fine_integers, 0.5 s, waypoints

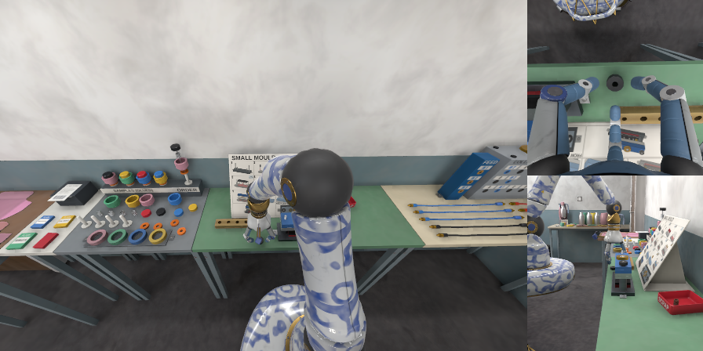R 415 113 50, -1 0 -100, 60 80 -1, 53, tips 0 -35 146, 30 17 147, -30 17 147. Base. Camera 24 141 702, 76 -9 -65, -11 -99 0
41454,11265,4961,-9841,-29754,74,5315,0,-3483,14620,3010,1712,14692,-2959,1727,14662,0,0,0

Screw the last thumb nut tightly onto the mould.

41373,11380,3283,-9862,-29751,67,4268,0,-2987,14685,2510,1412,14692,-2559,1427,14662,-1,1,0
